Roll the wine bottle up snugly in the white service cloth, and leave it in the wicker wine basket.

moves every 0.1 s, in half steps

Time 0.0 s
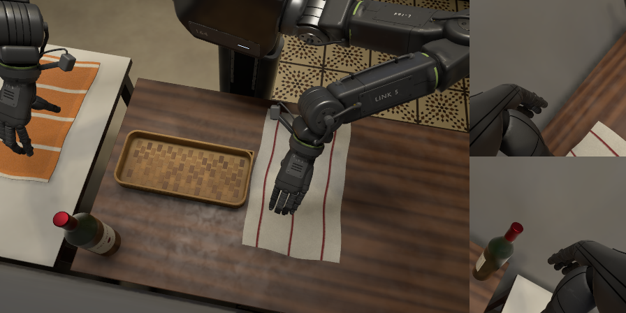C567 R408651329500600500462500407081t513490603i518589604m503590605r489590602l476588586e387613421 L527676309500600500537500593081t513510603i518411604m503410605r489410602l476412586e606619358

R500498503 L500498503
Lt500501500i500498500
Lt500507497i500492496m500495498r500498499
Lt500514493i500488493m500490494r500492496l500496497
Lt499517489i500483489m500483488r500486492l499491493
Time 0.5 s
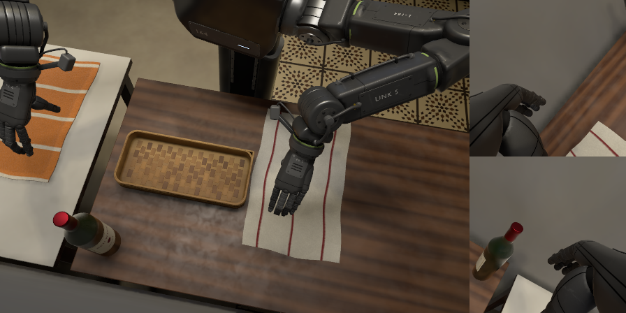C567 R408651329500600500462500407081t513490603i518589604m503590605r489590602l476588586e387613421 L527676309500600500537500593081t513520599i518404601m503403601r489405600l477411585e606619358

Lt500514489i500485489m500487491r500485490l498485486
Li500489491m500491493l498487488
Lt500504495m500494495r500494495
Lt500501498i500497496m500496497r500495496
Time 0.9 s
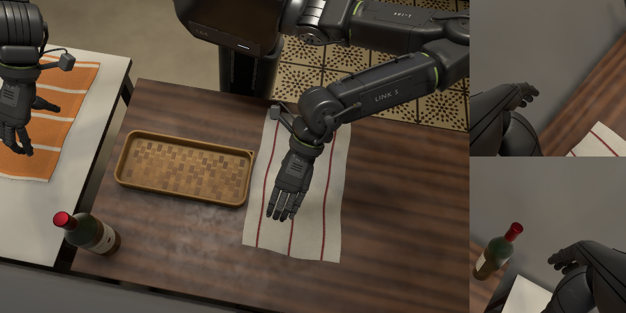C567 R408651329500600500462500407081t513490603i518589604m503590605r489590602l476588586e387613421 L527676309500600500537500593081t513531589i518391591m503390592r489392590l475398574e606619358

Lr500497497l499497496
R500504503 L500504503
R500518503e500518497 L500516503e498516499
R500536503e500536497 L500534503l499497497e498534499
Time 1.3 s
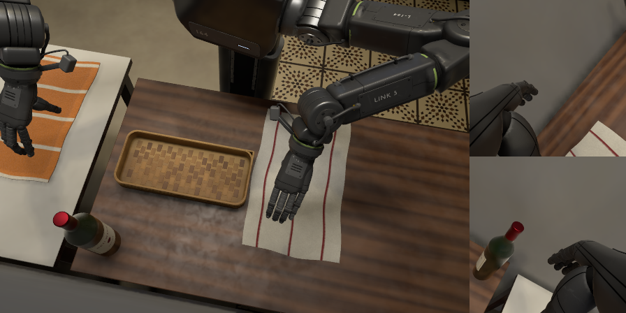C567 R408652329500600500462500407081t513490603i518589604m503590605r489590602l476588586e387614421 L527677309500600500537500593081t513531589i518390590m503389591r489389588l475398573e606620358

R500552503e500552497 L500552503e498550499
R500564503e498558499 L502564501l500497497e498556496
R500560503e498556499 L502562501e498554496
R500556503e500554497 L500556503e497552497
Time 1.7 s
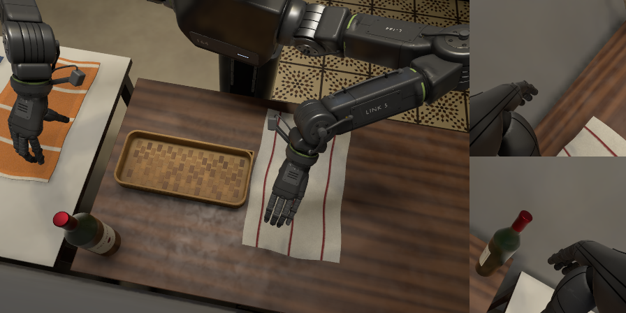C567 R408663329500600500462500407081t513490603i518589604m503590605r489590602l476588586e387623421 L527688309500600500537500593081t513531589i518390590m503389591r489389588l474395571e606629357

R500550503e500554497 L500550503l500499499e498552499
R500550503e501554498 L500550503e498552499
R500544503e503550497 L500542503e499550502
R500530503e504540498 L500530503e499538502
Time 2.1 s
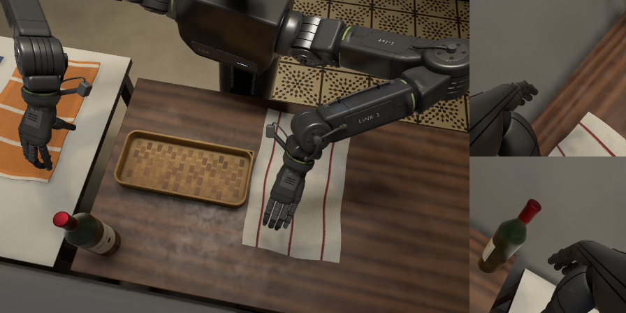C567 R408671329500600500462500407081t513490603i518589604m503590605r489590602l476588586e387632421 L527696309500600500537500593081t512531589i518390590m503389591r489389588l474395569e606638358

hold
hold
hold
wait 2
L503498500
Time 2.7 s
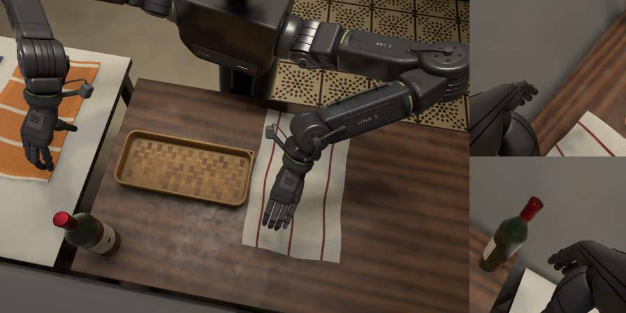C567 R408672329500600500462500407081t513490603i518589604m503590605r489590602l476588586e387634421 L527697309500600500537500593081t512531589i518390590m503389591r489389588l474395569e606640358

L510498495499494504500
L519496487498488509500e515512510
L531494477496478517500e525522519
R502498501 L544494467495470524500e532532528
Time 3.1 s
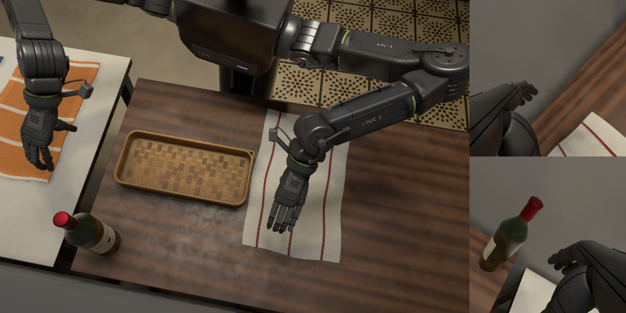C567 R408672329500600500462500407081t513490603i518589604m503590605r489590602l476588586e387634421 L529697307496600499532502595081t512531589i518390590m503389591r489389588l474395569e608643360

L554496459495462533500e541550533
L556502456496458541500e542564534
L551512454496456547500e542586528
L535522454498458554500e534602519
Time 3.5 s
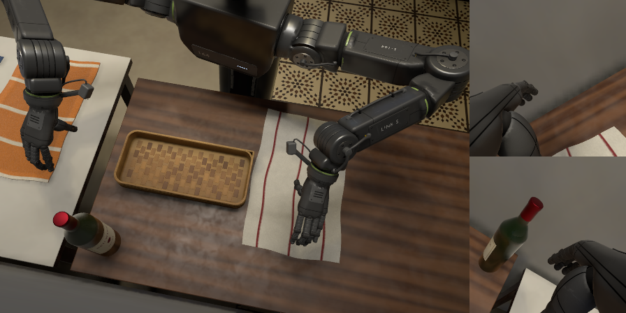C567 R408672329500600500462500407081t513490603i518589604m503590605r489590602l476588586e387634421 L538697299474596494508509599081t512531589i518390590m503389591r489389588l474395569e616653365

L510530455500462558500e520612504
L479536458502468562500e505620488
L439538463503476564500e485624468
L401532470504486562500e465620449
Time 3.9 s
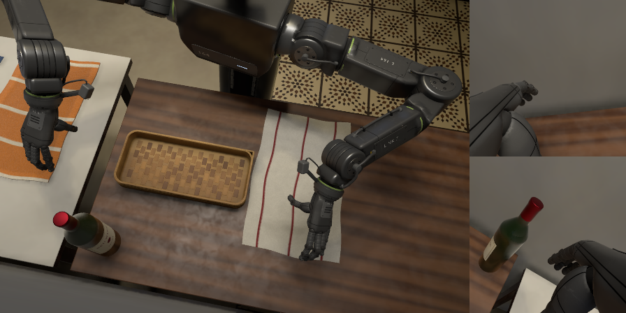C567 R408672329500600500462500407081t513490603i518589604m503590605r489590602l476588586e387634421 L535702291444582487485506599081t512531589i518390589m503389591r489389588l474395569e618672365

L362520479506498558500e439608426
L332508492504508551500e424584413
L315494506500516543500e410558406
L309482522497522534500e403532405
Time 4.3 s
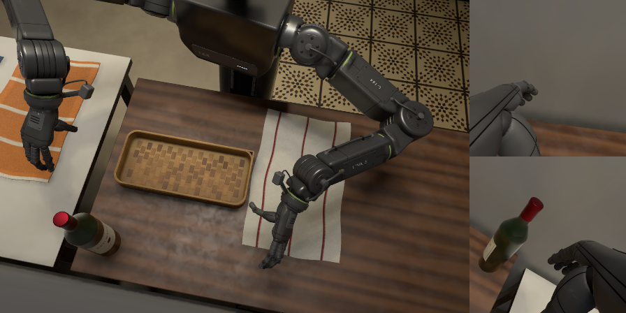C567 R408672329500600500462500407081t513490603i518589604m503590605r489590602l476588586e387634421 L509704288421561490486498599081t512531589i518390589m503389591r489389588l474395569e606688352

L315472536495526527500e401508409
L330468546493526520500e405488417
L353470550491526513500e410478430
L377474550491522508500e421468442
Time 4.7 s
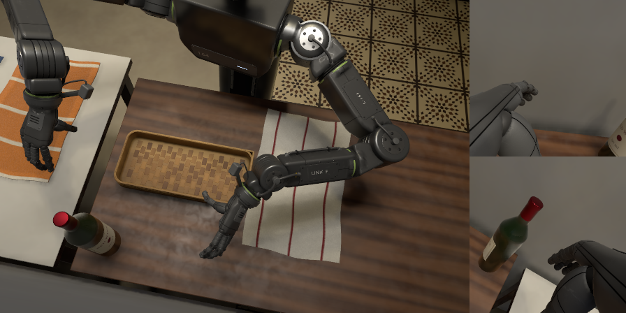C567 R408672329500600500462500407081t513490603i518589604m503590605r489590602l476588586e387634421 L482700294414550500499499600081t512531589i518390589m503389591r489389588l474395569e590688337

L404480544490520505500e437466456
L430484535493514502500e451470468
L458490524494510500500e469480481
L480494514e482488490
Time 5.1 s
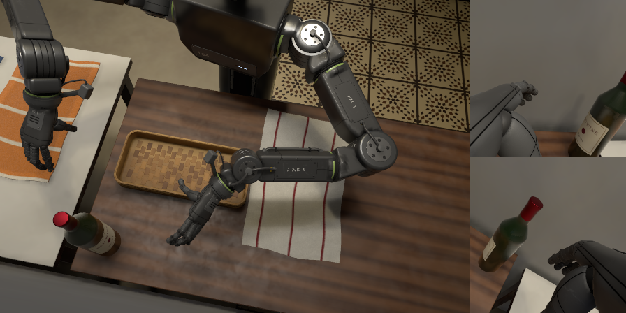C567 R408672329500600500462500407081t513490603i518589604m503590605r489590602l476588586e387634421 L465697301413548507510505599081t512531589i518390589m503389591r489389588l474395569e581683331

hold
L499498504
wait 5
L503498503
hold
hold
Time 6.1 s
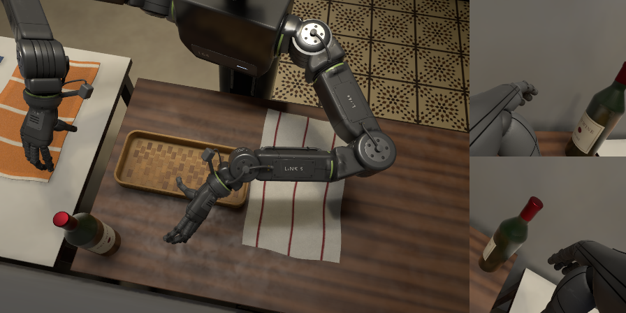C567 R408672329500600500462500407081t513490603i518589604m503590605r489590602l476588586e387634421 L465696302413548507511505599081t512531589i518390589m503389591r489389588l474395569e580682331

L500498503
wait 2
L482506493501498508500t500496504i500504504m500505504r500505504l501504505
L459516483503498515500t500491508i500510508m500511508r500510508l502508509
L428530467505494528500t500490509i500505504m500504503r500505504l501504505
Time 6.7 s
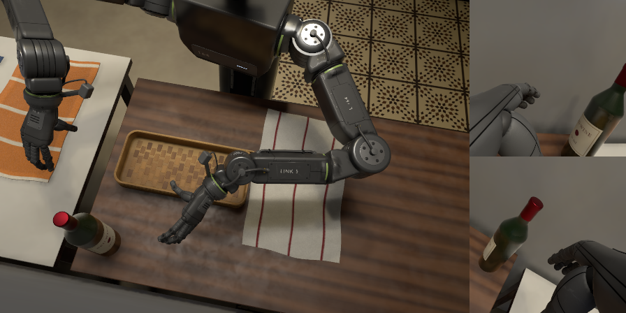C567 R408672329500600500462500407081t513490603i518589604m503590605r489590602l476588586e387634421 L460698300410544507510505599081t512525594i518396595m503396596r489396593l475400576e578685330

L403540456507492538500t500489507i500506503m500503501r500504503l501503503
L389548448507490543500t500502499i500504503m500503503r500504502l501503503
L386550449508490546500t500504497r500505503
L402546455507490541500t500502498i500503502m500504503r500503502e380604531
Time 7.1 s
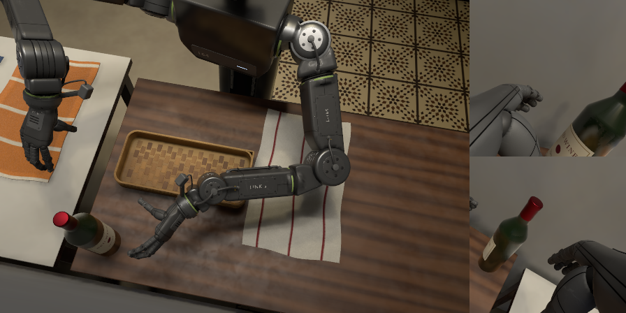C567 R408672329500600500462500407081t513490603i518589604m503590605r489590602l476588586e387634421 L442704292402521505505502600081t513523596i518400598m503399599r489400596l476403579e560702331

L424536466507492532500t500498501i500502501l500501501
L456522480t500494503i500503501m500502500
L480510493t501484506i500510504m500506502
Lt500501500i500499500m500500501
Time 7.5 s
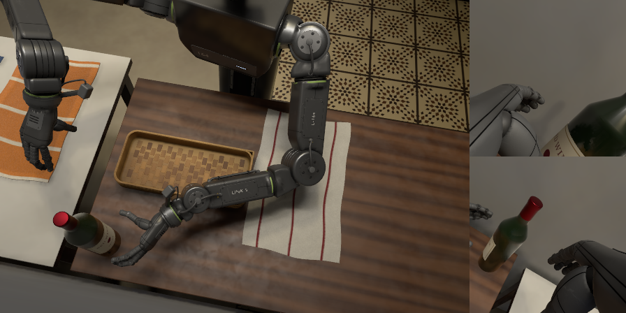C567 R408672329500600500462500407081t513490603i518589604m503590605r489590602l476588586e387634421 L434708288401510503503500600081t513513600i517407601m503404601r489401597l476404579e548711335

Lt500500501i500498499m500500501
Lt500507498i500495498m500498499
Lt500503499m500499499
L496502502t500497501i500503502m500505503r500504503l500505504
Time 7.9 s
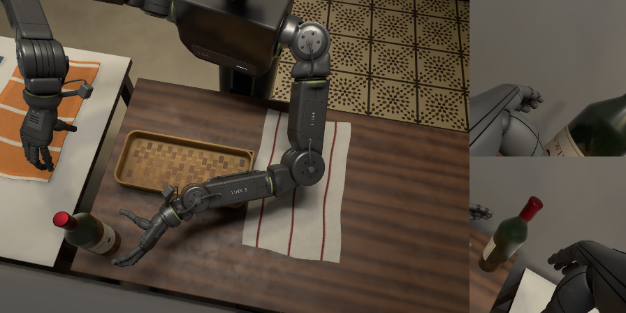C567 R408672329500600500462500407081t513490603i518589604m503590605r489590602l476588586e387634421 L434708288401510502502500600081t513519599i518402599m503402600r489401597l476404580e548712335

L482506503t500495503i500504503m500504503
L462514504i500504503m500505503r500505503
L442522506t500496501i500503501l500502501
L428526507499498502500t500499500i500502501r500502501
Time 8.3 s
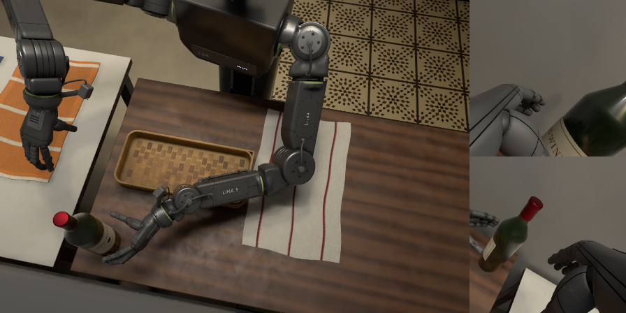C567 R408672329500600500462500407081t513490603i518589604m503590605r489590602l476588586e387634421 L427711288401510502502500600081t513513602i517408602m503407604r489406600l476409584e542713337

L420528507
L425528507500498500500
L438524507
L459516504
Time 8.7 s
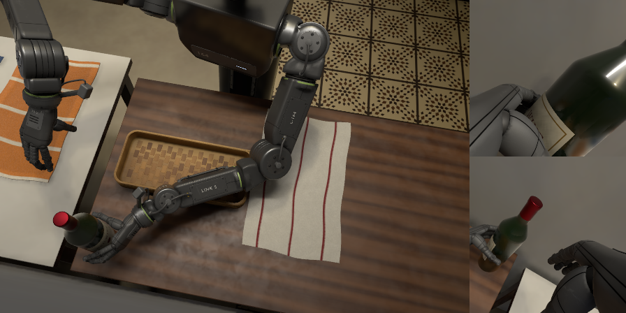C567 R408672329500600500462500407081t513490603i518589604m503590605r489590602l476588586e387634421 L414715289400510502502501600081t513514602i517407603m503408604r490407601l476409583e528716342

L480506504
hold
hold
Lt500499500
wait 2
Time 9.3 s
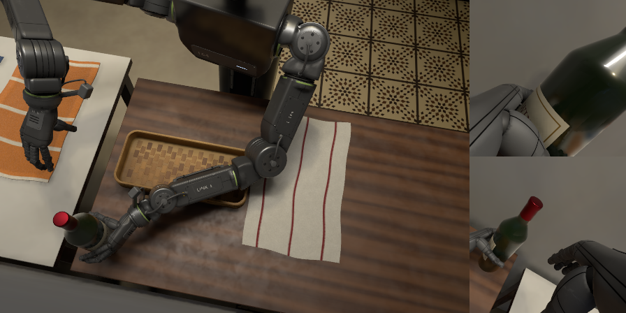C567 R408672329500600500462500407081t513490603i518589604m503590605r489590602l476588586e387634421 L412716290401510501501500600081t513513601i517408603m503408604r490407601l476409583e524716343

L502498501
Lt500501499i500506502m500505501r500505502l500504503
hold
Lt500502500i500504502m500504501r500505501
Lt500502500i500497499m500505501r500505500l500502502
